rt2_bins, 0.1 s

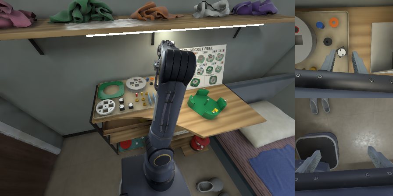R 329 -349 842, 0 0 -100, 0 -100 0, 110. L 205 672 891, 0 28 -96, 100 -8 -3, 38. Base. Head 78 47. Camera -13 78 1309, 14 67 -73, 98 -20 0

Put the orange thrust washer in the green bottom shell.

0 128 128 128 128 128 128 0 123 145 129 130 127 137 168 128 128 128 128 128
